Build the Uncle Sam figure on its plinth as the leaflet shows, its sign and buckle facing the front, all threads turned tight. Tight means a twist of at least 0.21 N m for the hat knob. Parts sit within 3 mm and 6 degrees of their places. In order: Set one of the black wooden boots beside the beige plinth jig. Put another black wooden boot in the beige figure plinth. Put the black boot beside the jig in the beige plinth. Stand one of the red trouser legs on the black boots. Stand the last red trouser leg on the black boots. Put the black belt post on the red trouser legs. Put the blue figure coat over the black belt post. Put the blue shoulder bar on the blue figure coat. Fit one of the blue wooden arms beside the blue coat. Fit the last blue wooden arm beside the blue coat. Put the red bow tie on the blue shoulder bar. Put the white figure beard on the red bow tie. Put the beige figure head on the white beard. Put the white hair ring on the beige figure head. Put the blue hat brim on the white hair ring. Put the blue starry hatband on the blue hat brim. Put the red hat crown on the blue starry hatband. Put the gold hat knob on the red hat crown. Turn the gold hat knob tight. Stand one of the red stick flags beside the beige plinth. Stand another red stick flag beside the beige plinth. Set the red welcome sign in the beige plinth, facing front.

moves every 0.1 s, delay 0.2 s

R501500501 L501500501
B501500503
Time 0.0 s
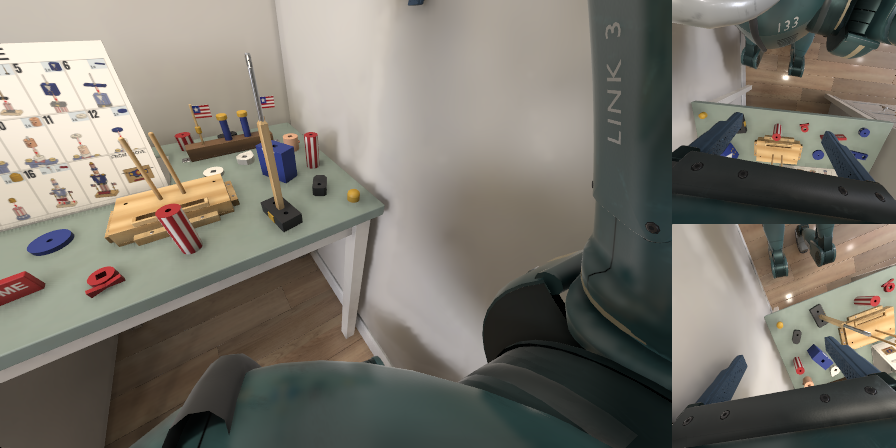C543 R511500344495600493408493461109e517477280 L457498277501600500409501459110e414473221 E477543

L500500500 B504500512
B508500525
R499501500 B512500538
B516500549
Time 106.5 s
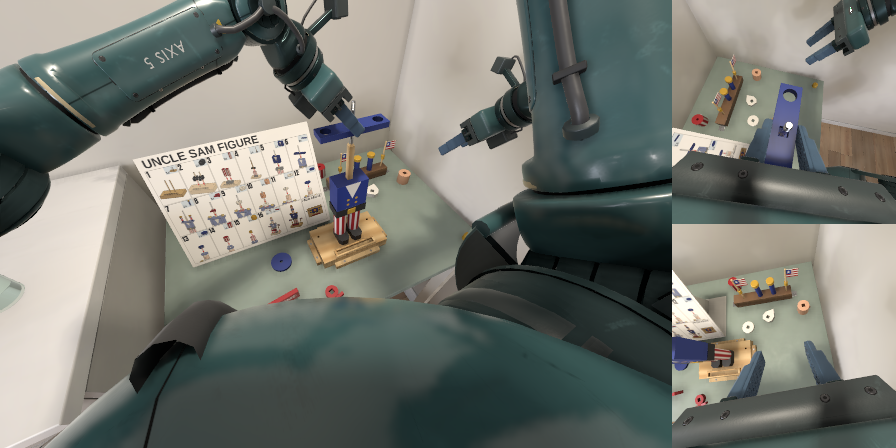C551 R567578366473583549587500549056e528486316 L510559350558576528542501409033e427531281 E471552

L500507500
hold
hold
L500509500
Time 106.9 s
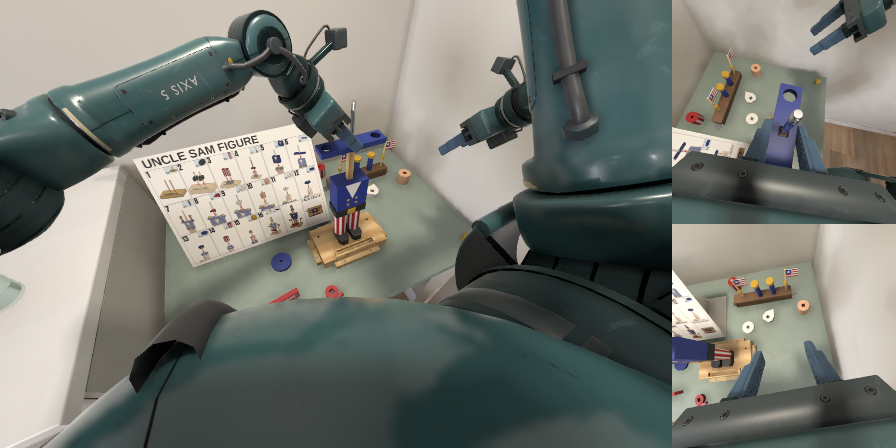C551 R567578366473583549587500549056e528486316 L510566350558576528542501409033e426535281 E471552

L500519500
L500529500
L500532500
L500532501
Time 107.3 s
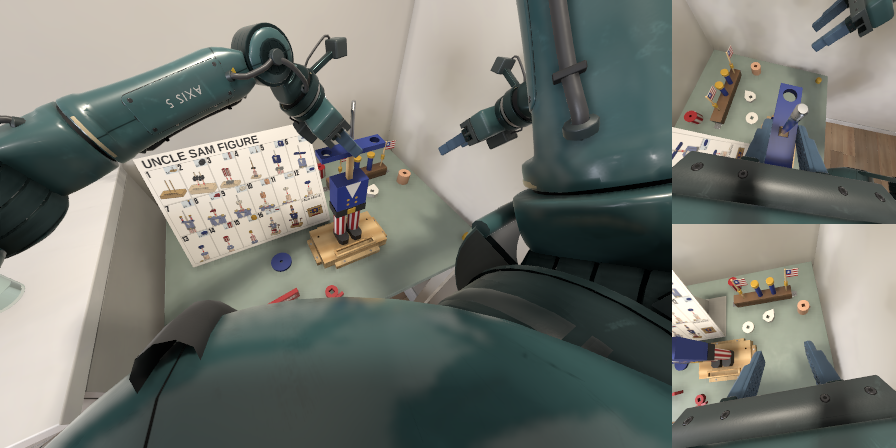C551 R567578366473583549587500549056e528486316 L510569350558576528542501409033e425537281 E471552

L500526501
L500519500501500500500
L500512500
L500506500
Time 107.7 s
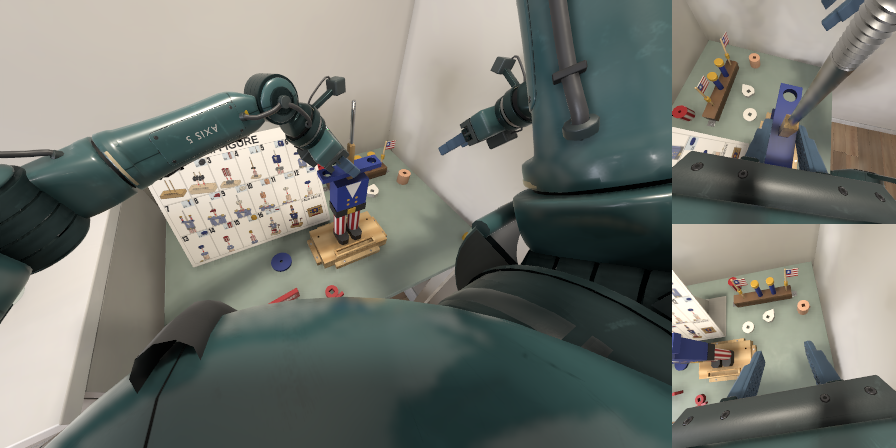C551 R567578366473583549587500549056e528486316 L510582350558576528542501409033e425543280 E471552

hold
hold
L500500500500500500512
hold
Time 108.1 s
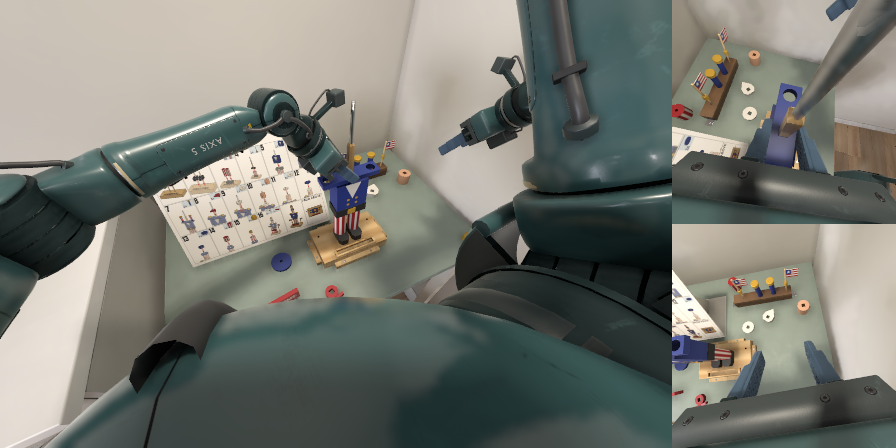C551 R567578366473583549587500549056e528486316 L510585350558576529542502409033e425545280 E471552

hold
hold
hold
Re489511506
Re478523512
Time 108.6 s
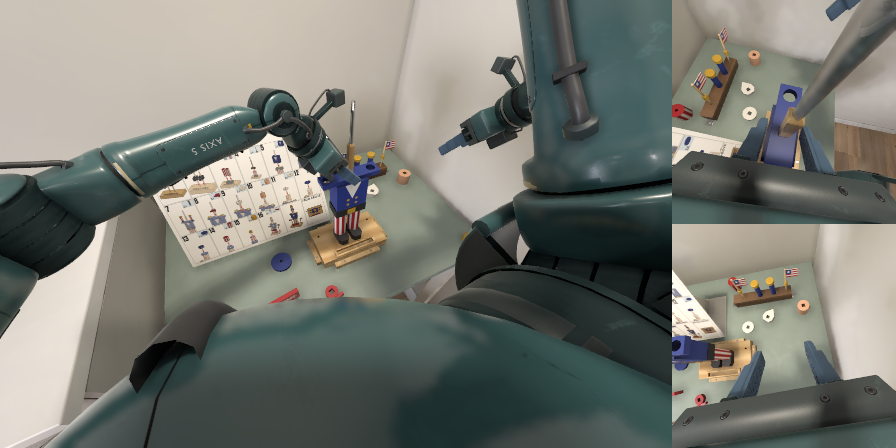C551 R567578366473583549587500549056e528486316 L510585350558576529542502409045e425545280 E471552

Re474530514
Re477531513
Re479533513
R500499500e481534512
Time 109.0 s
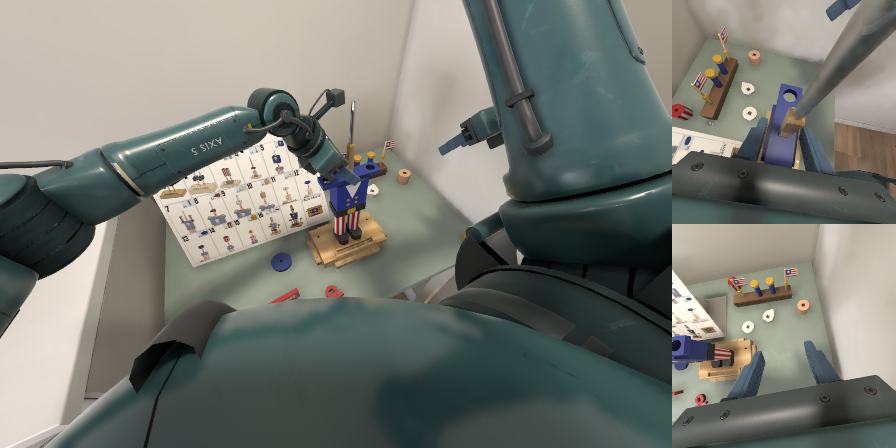C551 R567578366473583549587500548056e521494319 L510585350558576529542502409045e425545280 E471552

Re484536511
R499496500e487527506 L498498499
R499487501e493509500 L494492497
R499474501501502500500 L489485495
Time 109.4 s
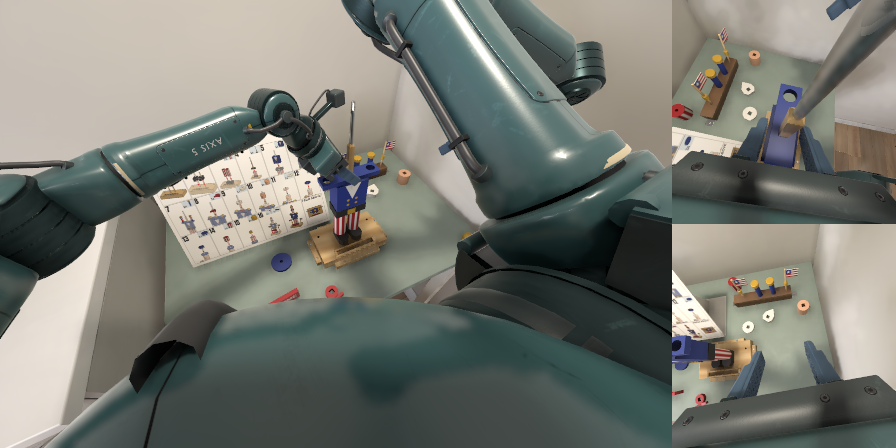C551 R568578366473583549588500548056e513508324 L510585350558576529542502409045e425545280 E471552

R499461501502505501500 L486482493
R499453502502508501500 L483482491500498500500
R499448503503511501500 L477484490499494500500
R499446504503513501500e487487482 L469487487499490501500e469484485
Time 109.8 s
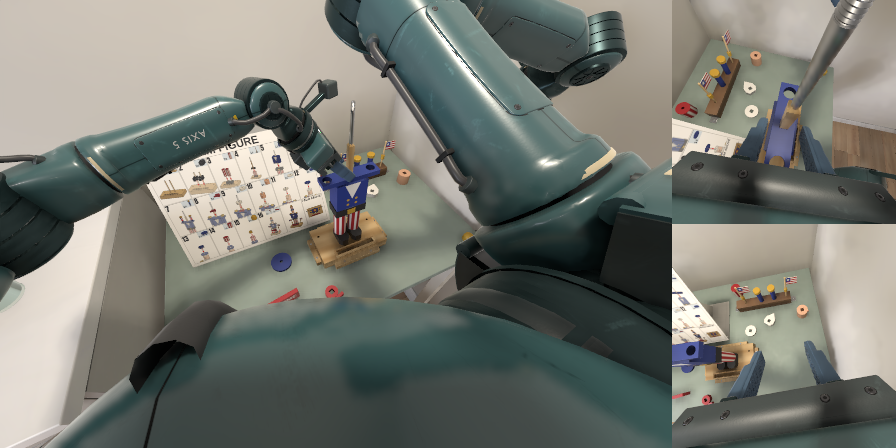C551 R567568367474582551589500545056e510508322 L506580348558576529542502409045e420543279 E471552

R499446504503513501500e488490483 L460493484499487501500e463484479
R499446505503513501500 L455497482499485501500
R498447505504514501500 L453500480499484501500
R498448505504516501500 L453501479499485501500
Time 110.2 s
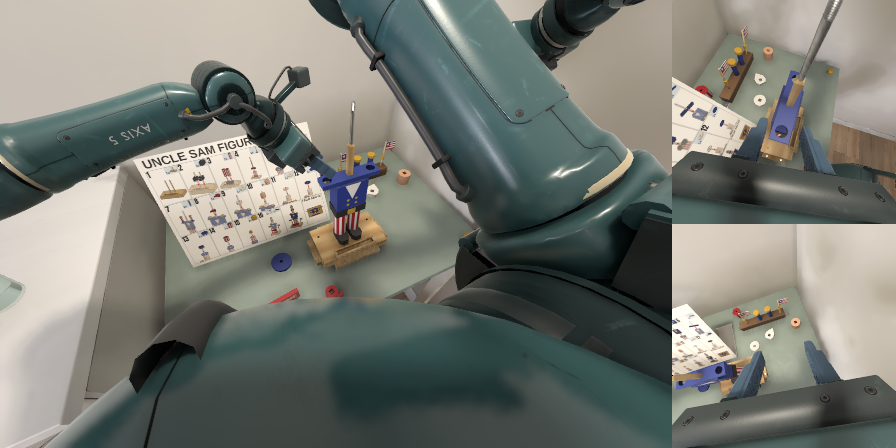C551 R567546368483580558596500530056e505501314 L493575343554577535554501416045e408537273 E471552

R498450505504517501500 L452502479499486501500
R499450506505518501500 L452502479498486501500
R499451506505518500500 L452502479498487501500
R498453506505519500500e493512504 L451502479498487501500e473496462
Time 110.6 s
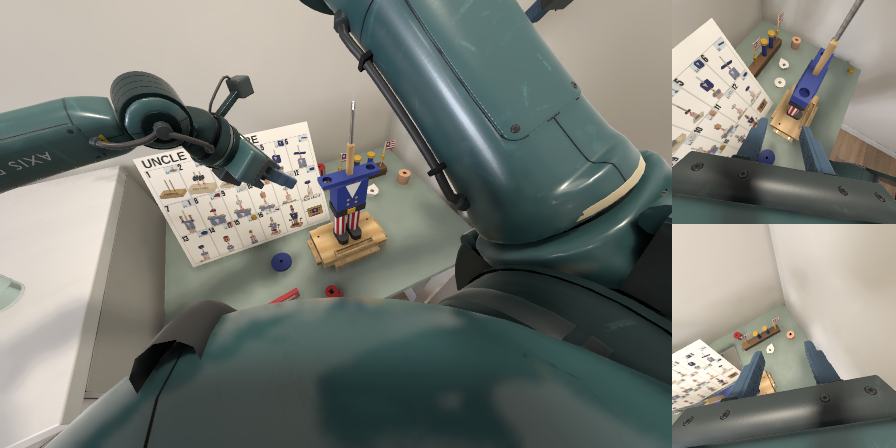C551 R566524371495576564600500508056e501498308 L474575334544578545571501429045e392533260 E471552

R497455507506520499500e495521513 L450503478498488501500e475497460
R497458508506522499500e499523517 L450503478498488501500e477499458
R497460507506523499500e503521518 L451503478499489500500e480501457
R497463507506524498500e505518517 L451502478499489500500
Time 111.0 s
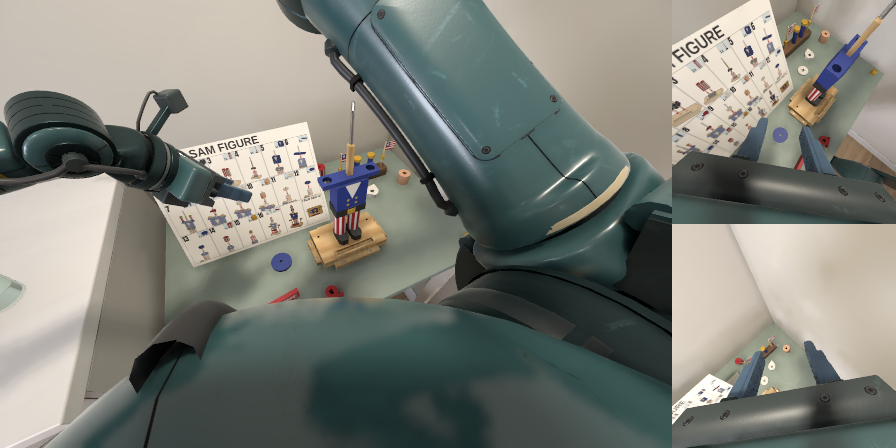C551 R565504373514571569598500480056e498502308 L453576325534579551583500444045e381532243 E471552

R497466507506526497500e505513513 L450502477498489501500
R497470507506527496500 L450502477498489501500
R496473507506528496500 L450502477498489500500
R495478507505529495500 L450502477498490500500
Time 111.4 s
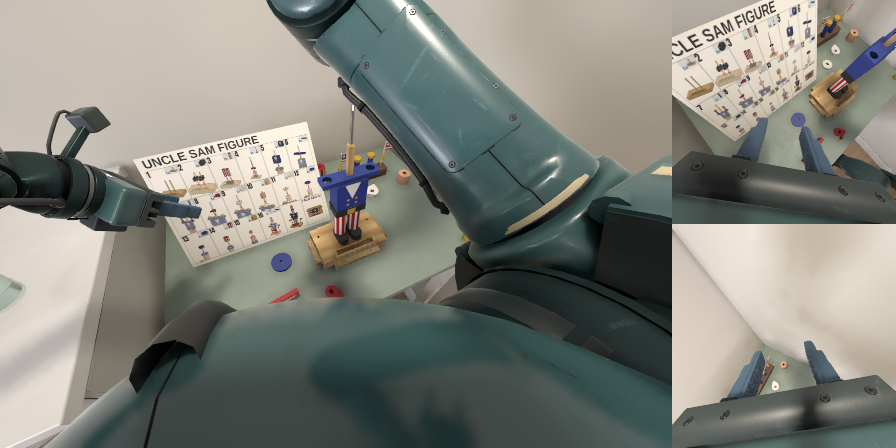C551 R564488376540565565585500448056e500509315 L432577315525580554591500458045e374533224 E471552

R493484507505531494500 L450502477499490501500
R492490508505530494500 L451503478499491501500
R490495509504527494500 L455503479499492500500
R489498510503521495500 L462502482499494500500
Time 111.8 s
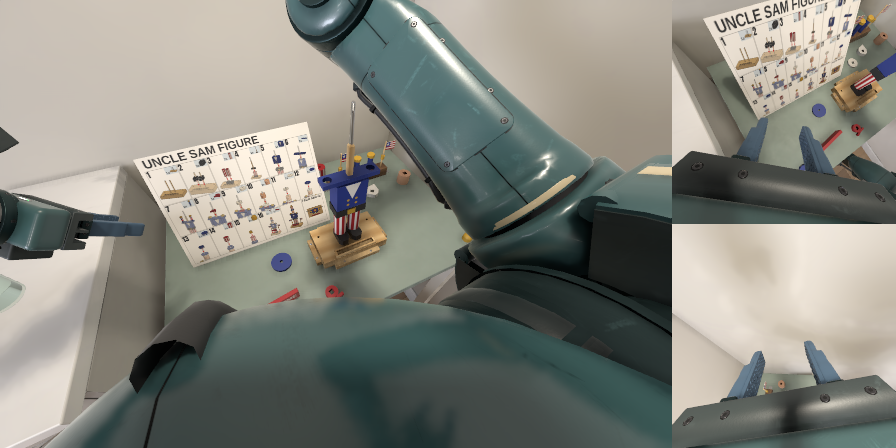C551 R562479379569556546556499417056e504511319 L411578305516581556596499473045e372535206 E471552

R489501510502513497500 L472501487
R491502508501506499500 L484500492
L493500497
R499501502
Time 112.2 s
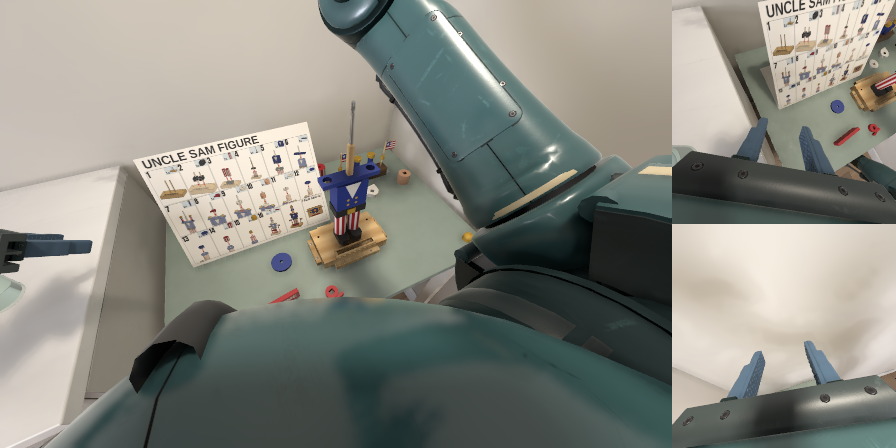C551 R557478382584549525528500404056e510510323 L395579297512582556598499481045e373537193 E471552

hold
hold
hold
hold
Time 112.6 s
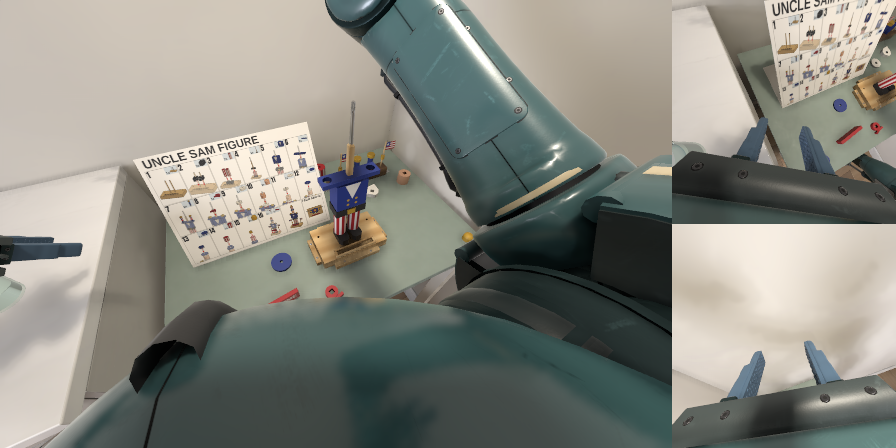C551 R556478384584549523527500404056e511509323 L394579297511582556598499481045e373537192 E471552

R502499499499500499500
R508495497498502496500
R517490494497505491500
R525484490495508486500
R531477484492511480500
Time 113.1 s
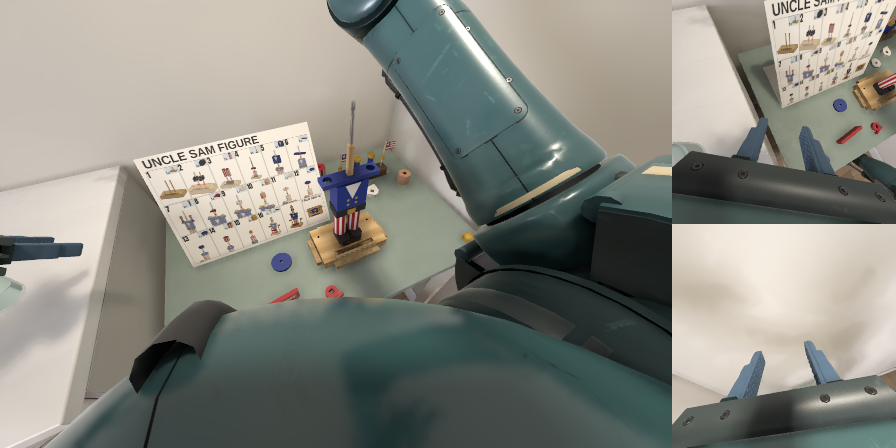C551 R558477383586546521525498403056e512509324 L394579297511582556598500481045e373537192 E471552

R533469478489515476500
R530462472485519472500
R522455467481523468500
R508450464477528466500e527525517
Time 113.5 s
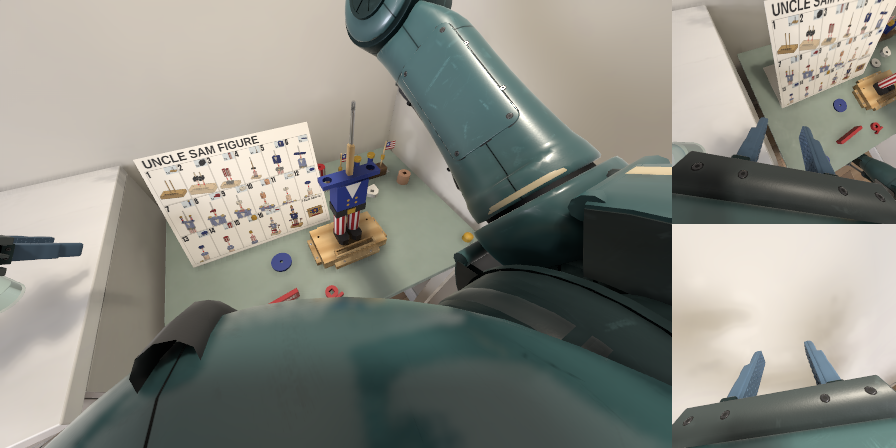C551 R571466375598520500504481402056e516513328 L394579297511582556598499481045e373537192 E471552

R489448464474533464500e532527519
R466450468471539464500e535529517
R442457478470546464500
R420471491472552464500
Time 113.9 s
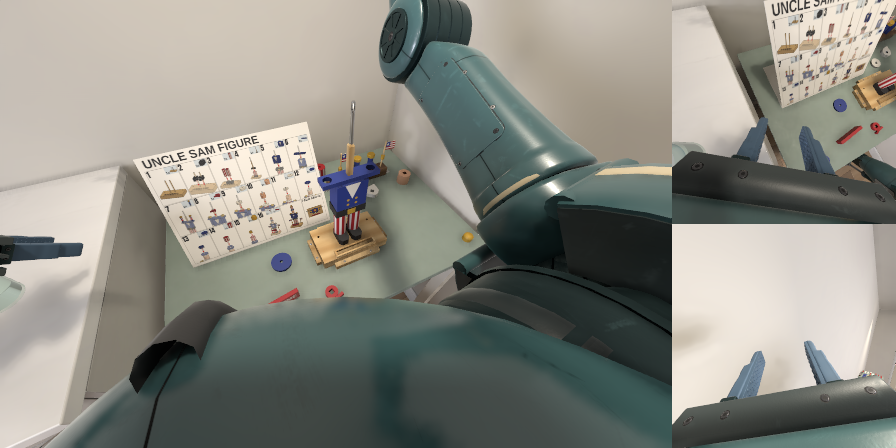C551 R572445361586465463451461422056e527522335 L394579297511582556598499481045e373537192 E471552

R403491508475557464500e540532508
R391516526480561464500e545531505
R390544543486562464500e546530501
R397572557493561463500e545526498
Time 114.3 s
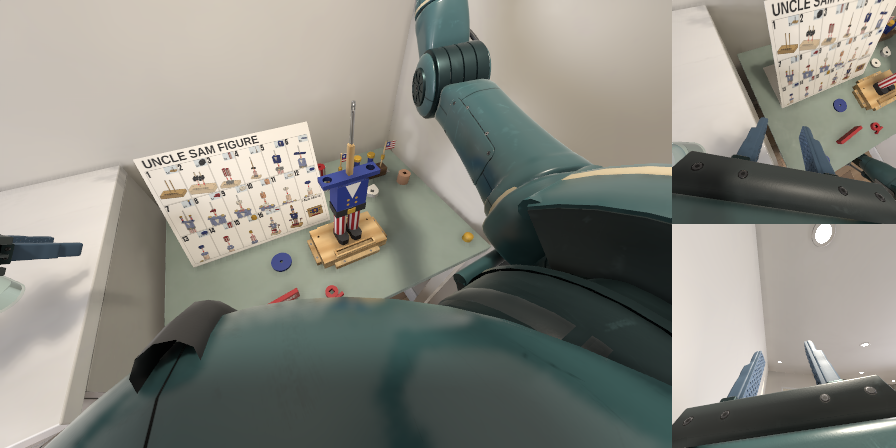C551 R538436359516418445401484495056e541534340 L394579297511582556598499481045e373537192 E471552

R411597565500559462500e543523496
R431617568506554460500e542521492 L500500500
R453630566511548459500e540517490
R475635559514540459500e538513488
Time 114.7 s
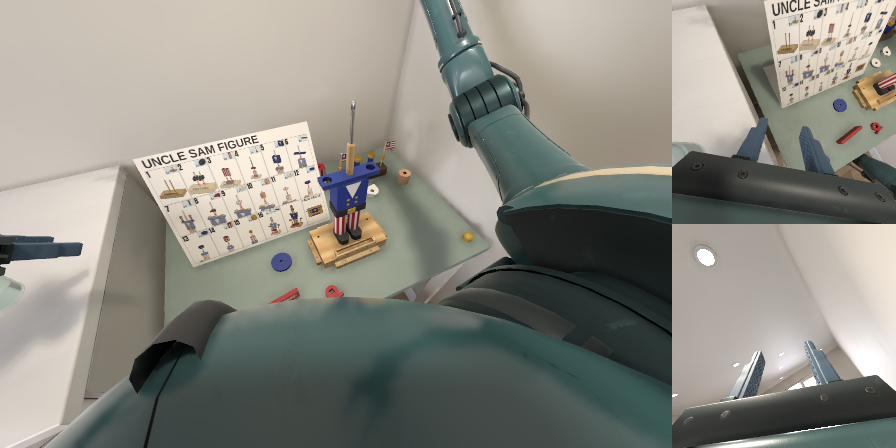C551 R497467382435429474437531571056e559545339 L394578297511582556598499481045e373537192 E471552

R495633550515533460500e534512488
R511624540515526462500e531509487
R521611530514519466500e527506487
R525593520513513470500e522503489
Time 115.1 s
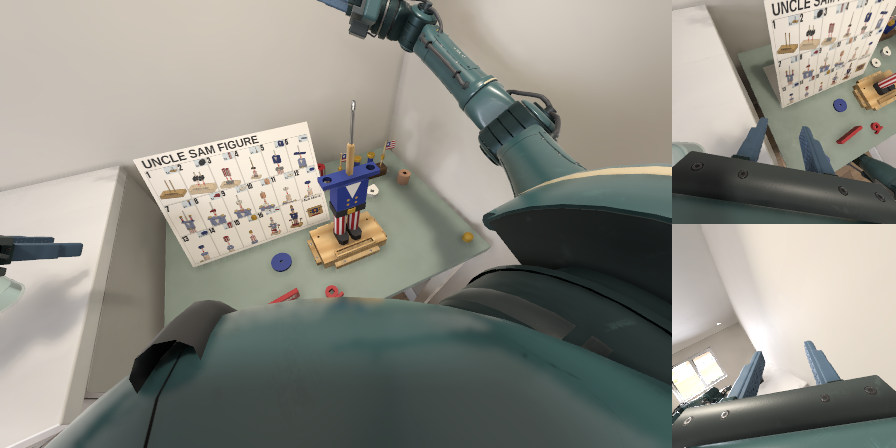C551 R489522405403479511504530595056e574552335 L394579297511582556598499481045e373537192 E471552

R525575513510509475500e517503491
R522554508507506481500e513501493
R516535504504504488500e509500496
R508516502502502494500
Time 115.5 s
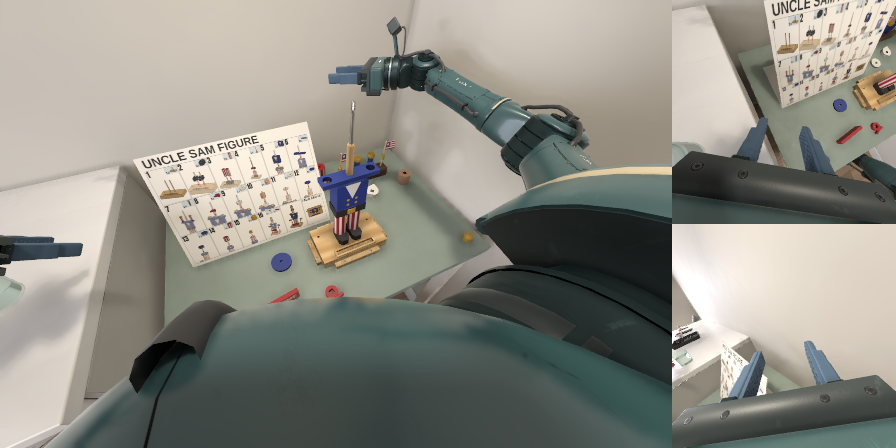C551 R499559413405514528529506596056e584555330 L394579297511582556598499481045e373537192 E471552

R501505500501500498500
hold
hold
hold
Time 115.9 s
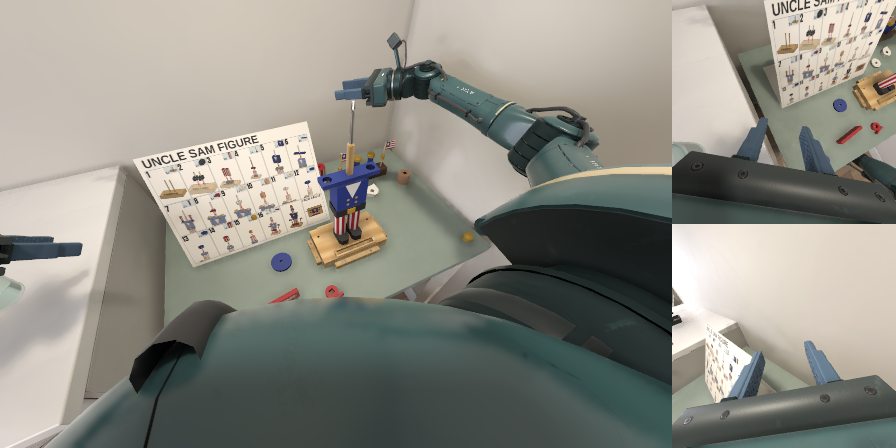C551 R502565414407521531531500595056e586555329 L394578297511582556598499481045e373537192 E471552

R505507502499501499500
R510517504498502496492
R517528507496504491500
R521534508494506485500
R523538509492507480500
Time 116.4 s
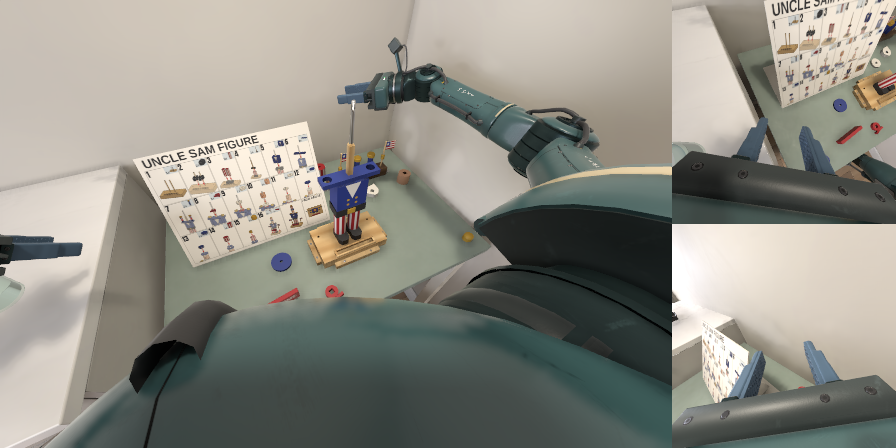C551 R504569415409525532533500594050e586555329 L394578297511582556598500481045e373537192 E471552

R524538509491508478500
R525538509490509478500
R527537509489509479500
R527537508488509479500
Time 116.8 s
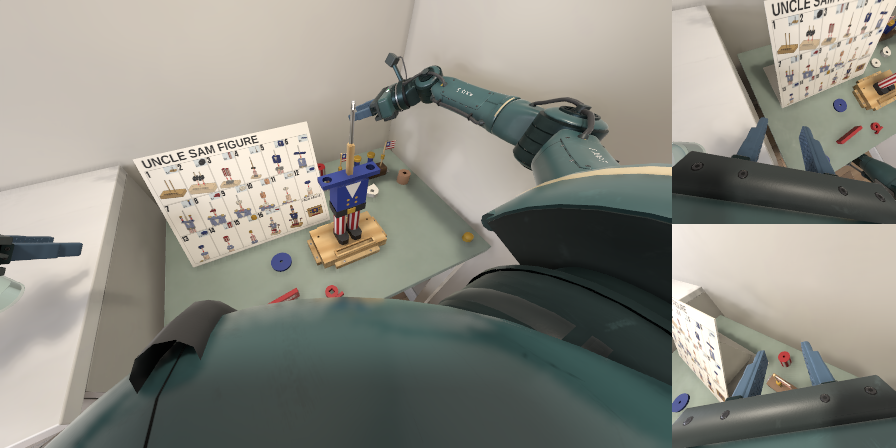C551 R514585419423553536543500590048e587551330 L394578297511582556598500481045e373537192 E471552

R527537508488509480500
R524536507489508482500
R520536505490507485500
R511530503494504491500
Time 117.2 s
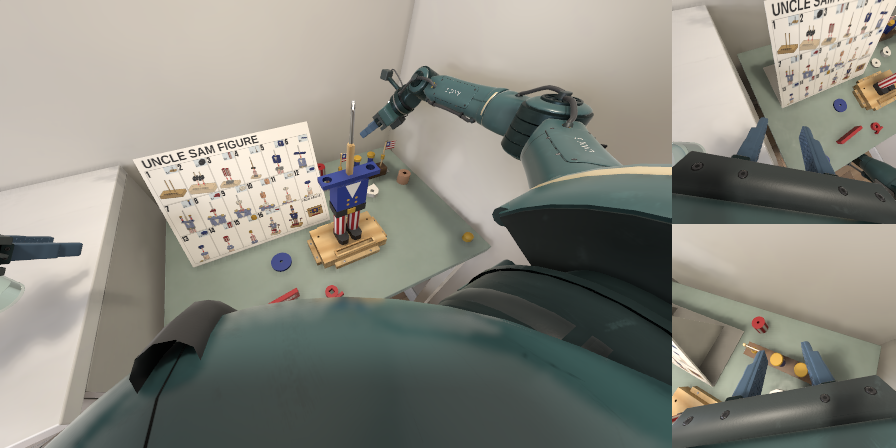C551 R525601422447578534554501584048e581548333 L394578297511582556598500481045e373537192 E471552

R504523501
R501513500
hold
hold
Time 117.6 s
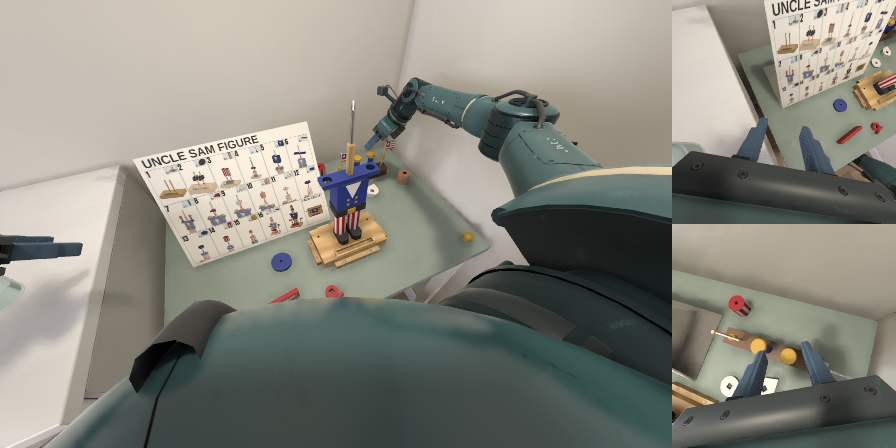C551 R529612423457585530558500581048e573551336 L394578297511582556598500481045e373537192 E471552

hold
R500506500
R501513500
R501516500501500501500
R501514500
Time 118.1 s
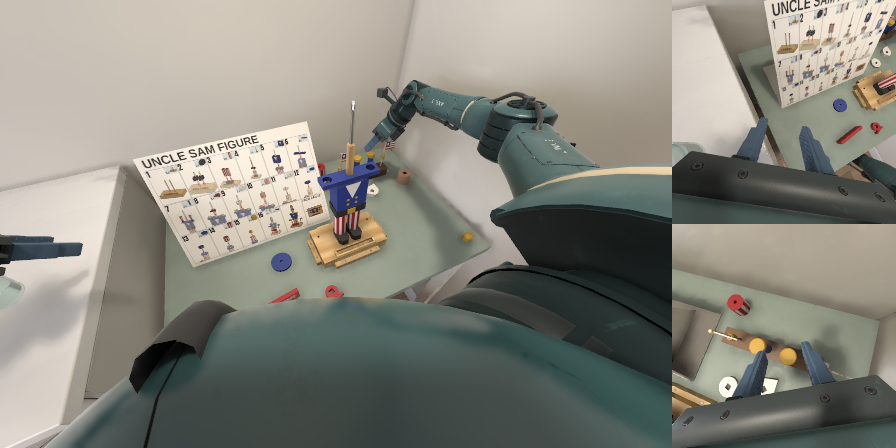C551 R529613423457585530558500581048e573552336 L394578297511582556598500481045e373537192 E471552

R501511500
R500509500
R499506501
R499505500
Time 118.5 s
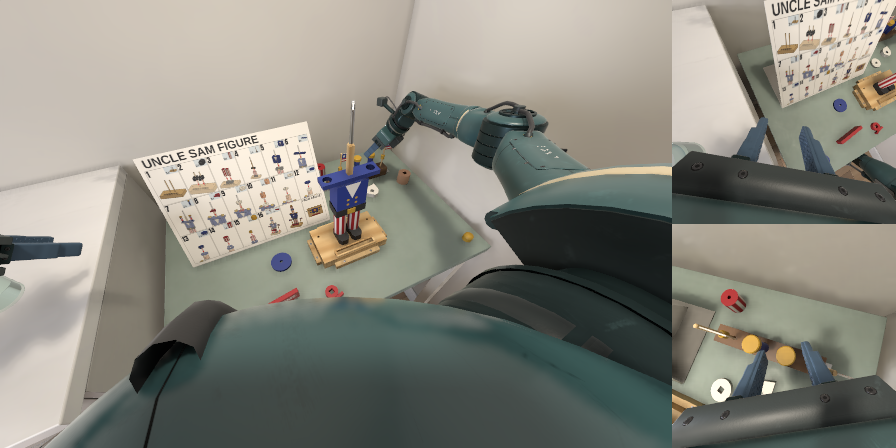C551 R529619423457585531558500581048e572555335 L394578297511582556598500481045e373537192 E471552

hold
hold
hold
R500500500500500500460
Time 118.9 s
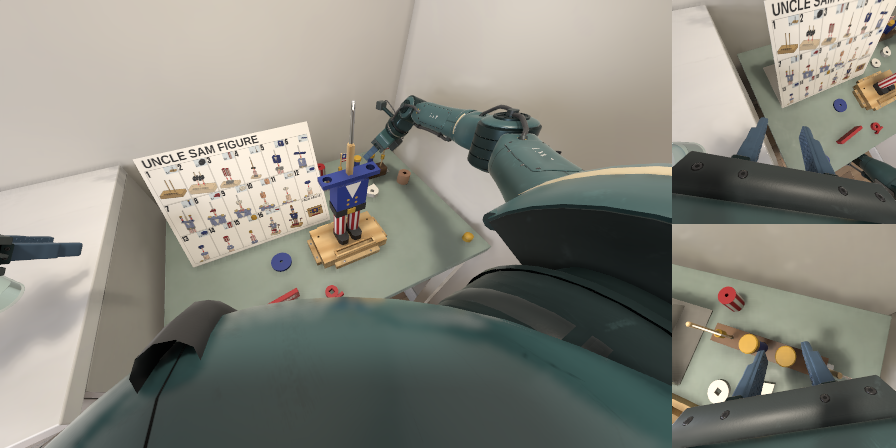C551 R529622423456584531558500581048e571556335 L394578297511582556598500481045e373537192 E471552

R500500500500500500460
R500500500500500500460
R500500500500500500465
hold
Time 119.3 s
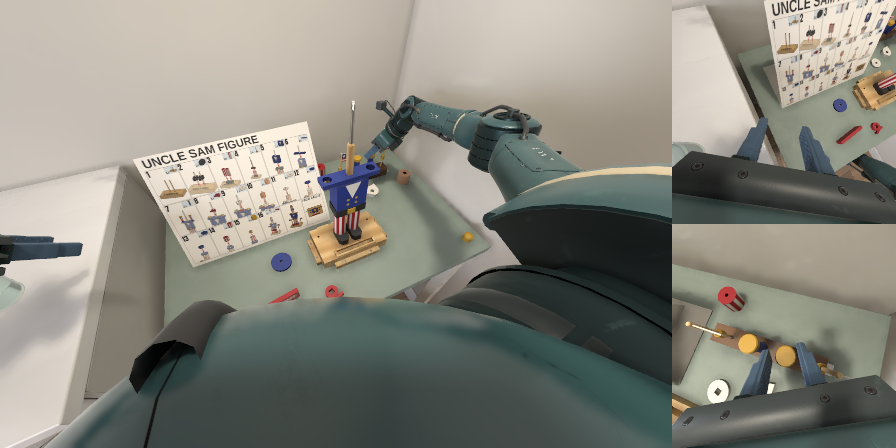C551 R529621423456584531558500581031e571556335 L394578297511582556598500481045e373537192 E471552

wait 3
R500494500
R500487500
R501482500
R500482500
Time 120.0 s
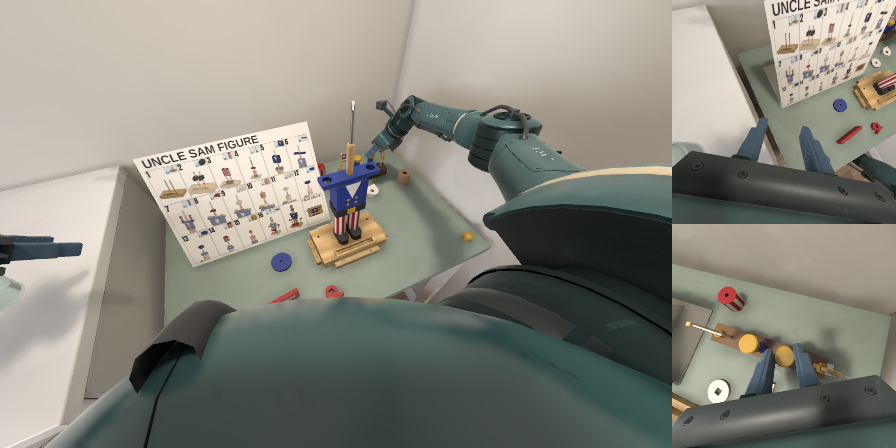C551 R529621423456584531558500581027e571555335 L394578297511582556598500481045e373537192 E471552

R501481500
R501479499
R505474495499501498500
R509469491497502497500e516478496
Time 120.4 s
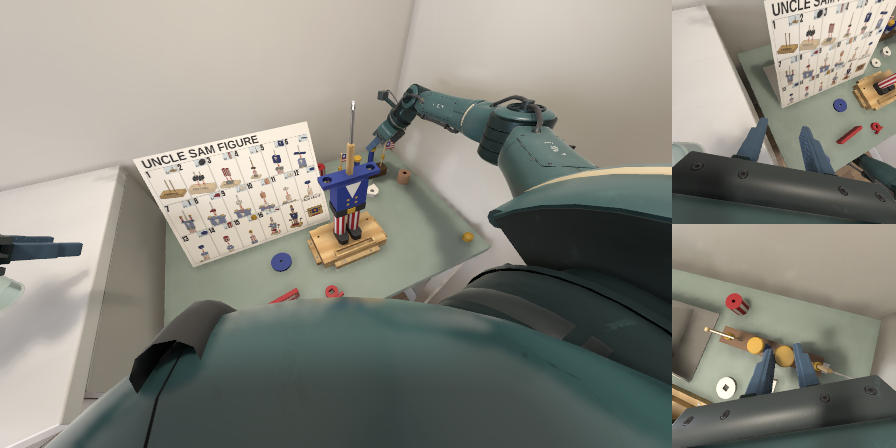C551 R529613423457585531558500581027e574552335 L394578297511582556598500481045e373537192 E471552

R512461486495503495500
R514456482493505493500
R514455478492506491500
R514455475492506490500
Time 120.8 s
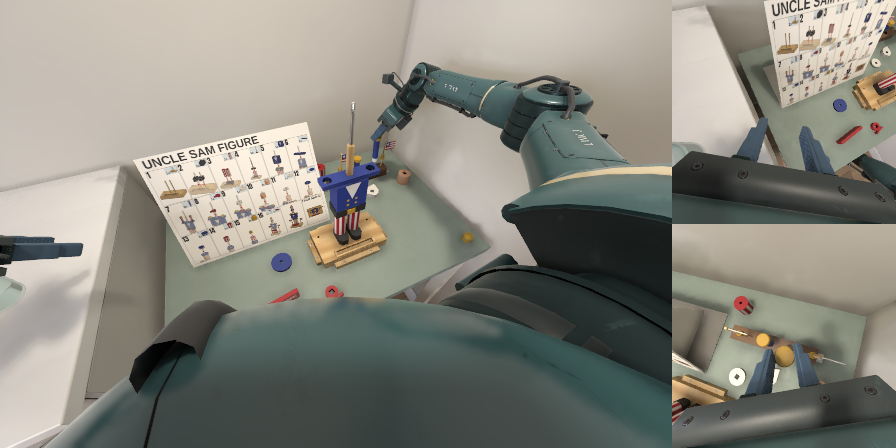C551 R533601420461587529560500580027e580544334 L394579297511582556598500481045e373537192 E471552

R513456473491506490500
R512457471491507491500
R509458468491508491500
R507459465491508491500
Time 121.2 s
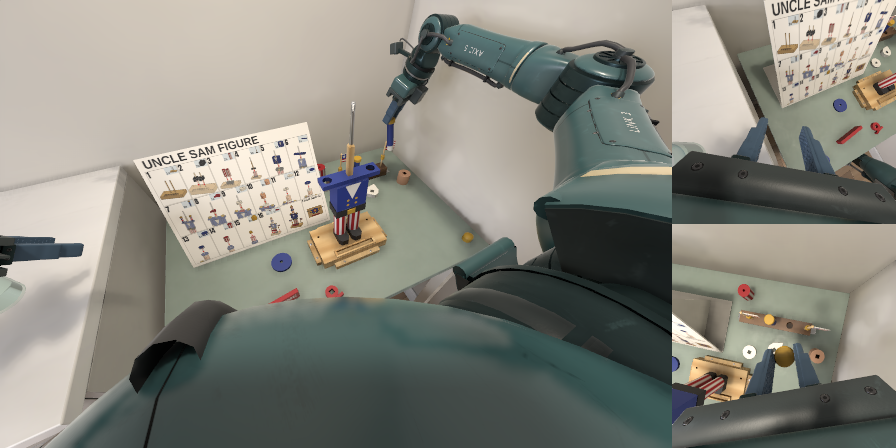C551 R539582410476594522567500574027e586534331 L394579297511582556598499481045e373537192 E471552

R503461463491508492500
R500464461491509493500
R496467457492510495500
R493469455494510496500e507487492
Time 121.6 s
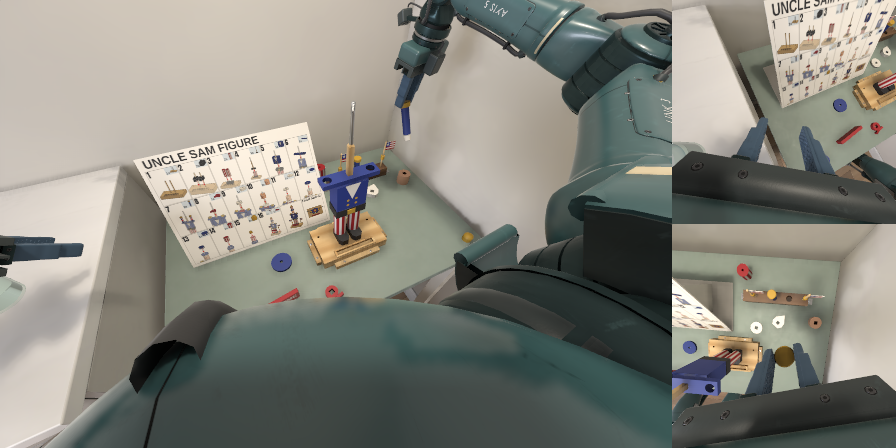C551 R542565396489599513575499566027e589528328 L394579297511582556598500481045e373537192 E471552

R488473453496510498500
R483478452498511500500
R478484453501511501500
R474489454504510503500
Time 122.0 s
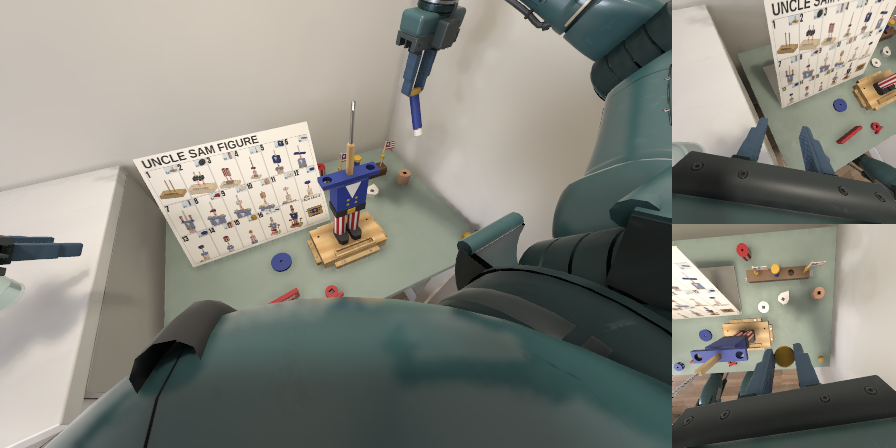C551 R540552378497600506584499554027e592523325 L394579297511582556598499481045e373537192 E471552

R470494456507510504500
R468498459509510505500
R466502462510509505500
R464505464511508505500
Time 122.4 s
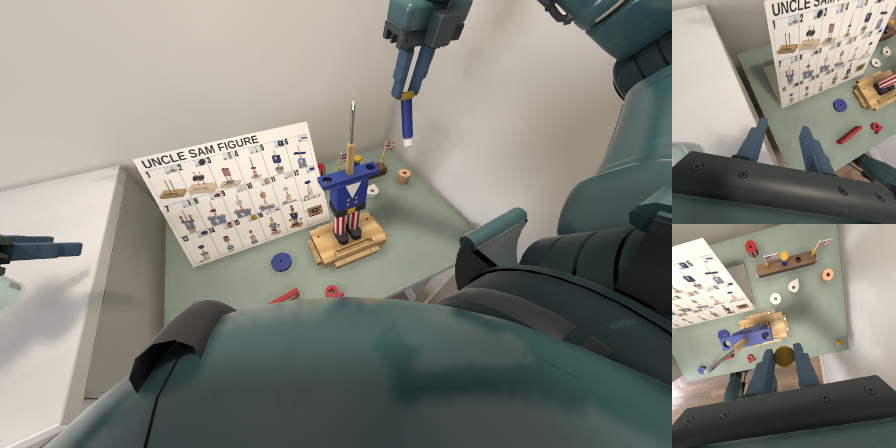C551 R530547359495599513591499540027e596522322 L394578297511582556598499481045e373537192 E471552

R463508467512508504500e485487507
R462510469513508504500e478483510
R462512473514508504500e469481513
R463514477513507504500
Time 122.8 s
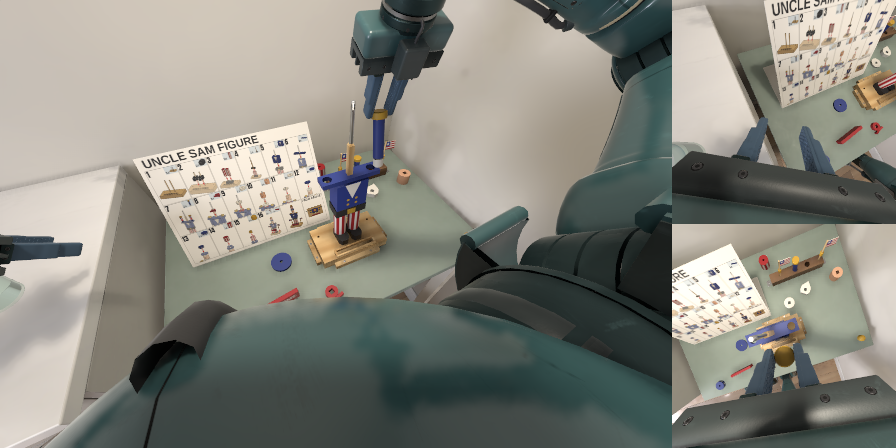C551 R516548344492595530596499528027e592519324 L394578297511582556598500481045e373537192 E471552

R468515485511506503500
R474513493508504502500
R483509501504502501500
R492506507501501500500
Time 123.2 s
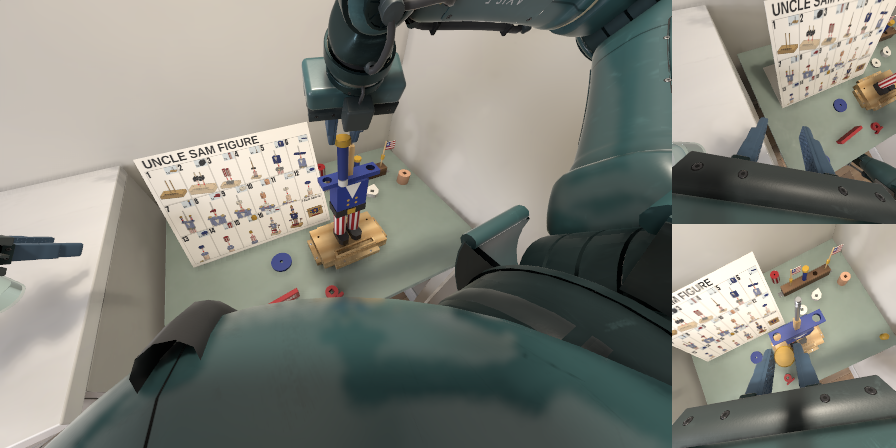C551 R501554334491587549598500518027e578512330 L394579297511582556598500481045e373537192 E471552

R498503507
R499501505
hold
hold
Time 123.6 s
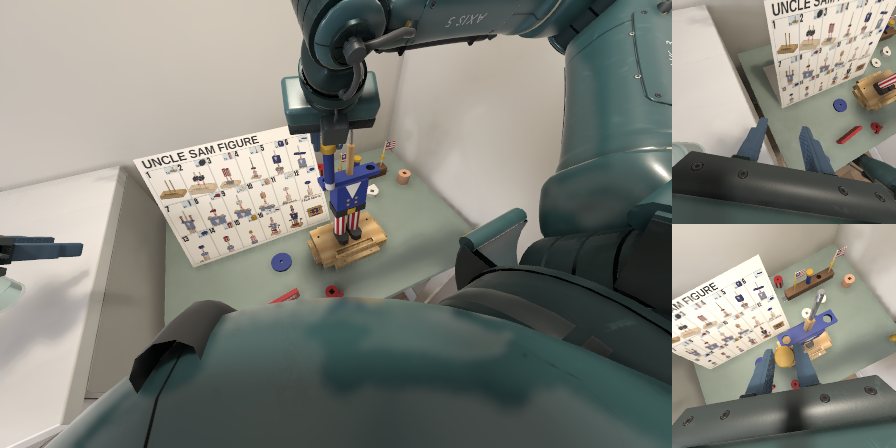C551 R496557335492585552599500516027e572512332 L394579297511582556598500481045e373537192 E471552

hold
R499500509
R498501517
R497503521500500501500
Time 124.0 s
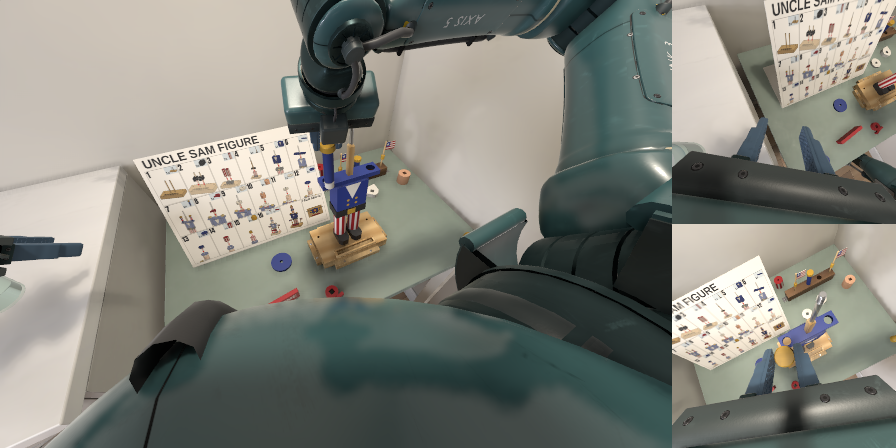C551 R496557336492585552599500516027e572512332 L394579297511582556598500481045e373537192 E471552

R497504520
R498505513
R499507506
R499508501
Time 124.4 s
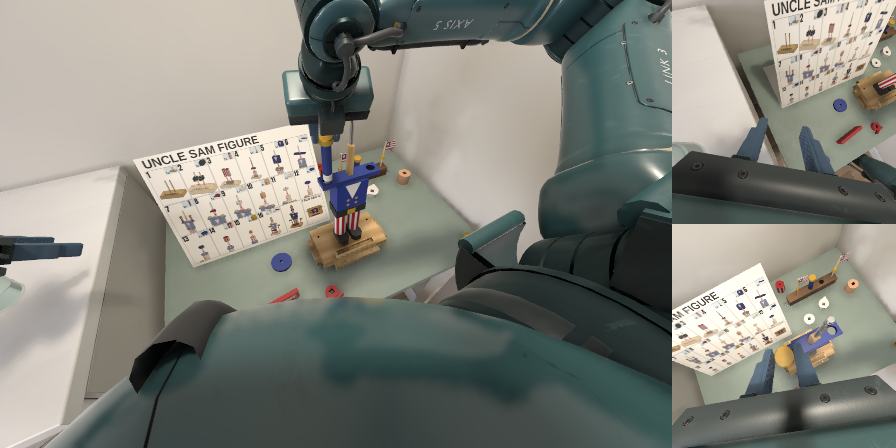C551 R495558343491585552599501516027e573514332 L394579297511582556598500481045e373537192 E471552

R500507500e501500500
R500504500
hold
R500500500
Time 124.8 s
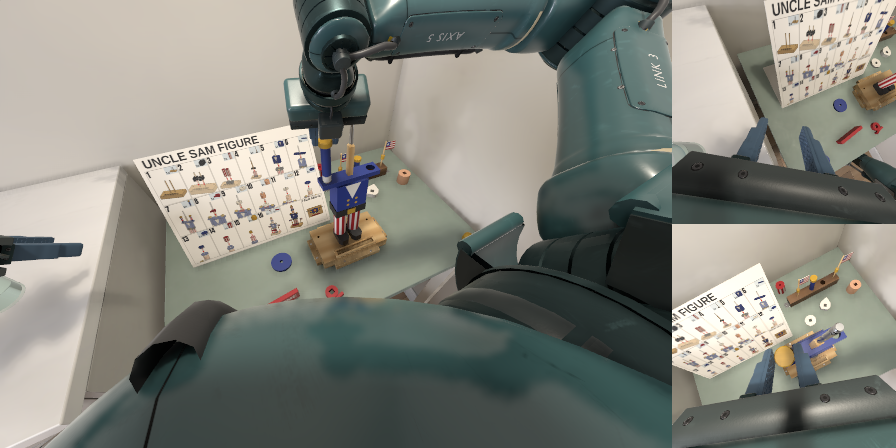C551 R495561345491585552599501516027e573516333 L394579297511582556598500481045e373537192 E471552

hold
R500502500
R500510500
R500519500
R500528500
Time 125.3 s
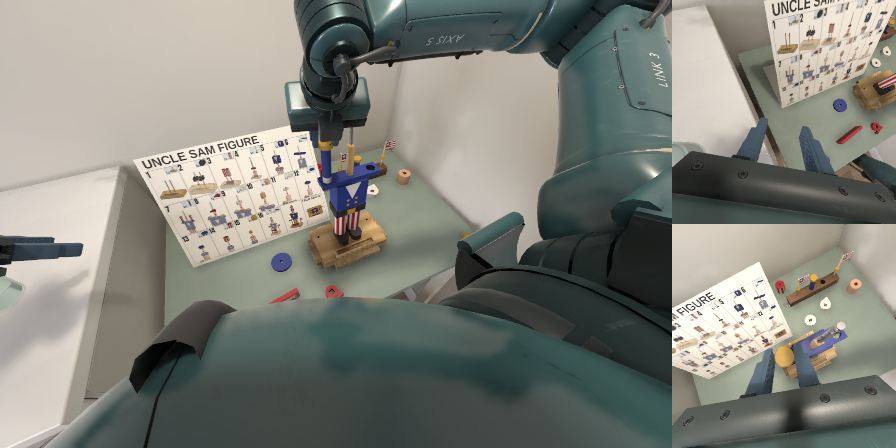C551 R495562345491585552599501516027e573516333 L394579297511582556598500481045e373537192 E471552

R500533499
R500532499500500501500
R500527500
R500520500e499507502
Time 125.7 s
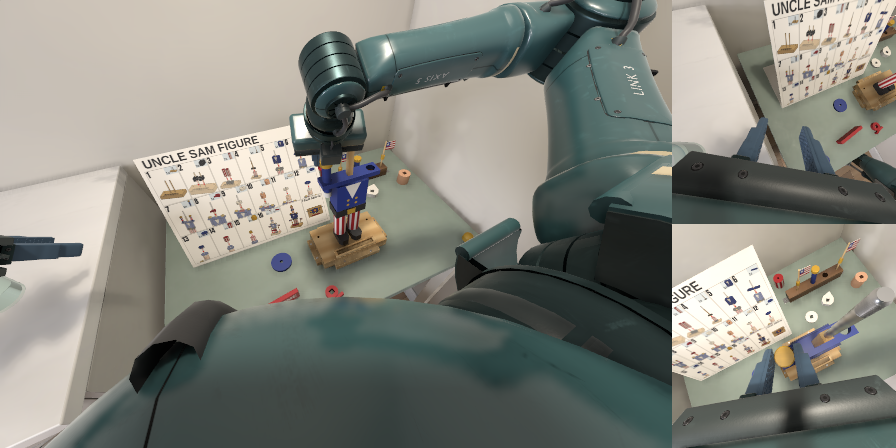C551 R495574345491585552599501516027e573520334 L394579297511582556598500481045e373537192 E471552

R500513500e499503501
R500506500e499500500
hold
hold
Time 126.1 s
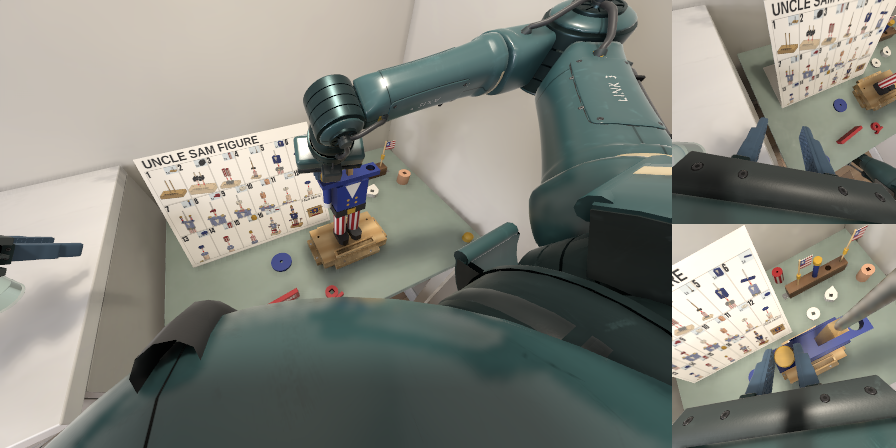C551 R495581345490585552599501516027e572524335 L394579297511582556598499481045e373537192 E471552

hold
R500500500500500500512
hold
hold
hold
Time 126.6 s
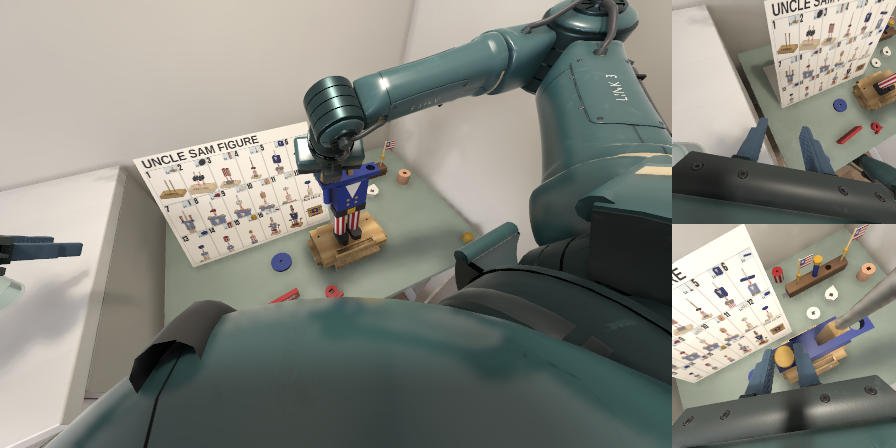C551 R495581345490585552599502516032e572524335 L394579297511582556598500481045e373537192 E471552

R500496497
R501489493
R501483490
R502480488
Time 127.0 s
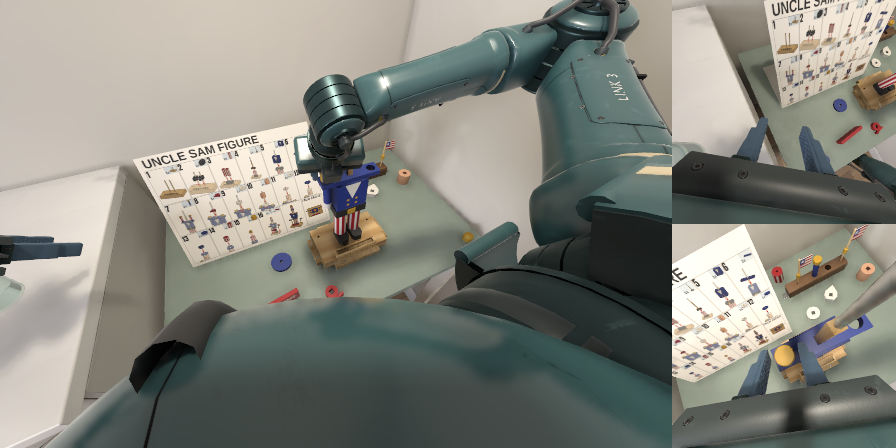C551 R495580344490585552599502516039e572523335 L394579297511582556598500481045e373537192 E471552

R496479491500501500500
R487480497501504500500
R477482508501508500509
R473484521502511499500
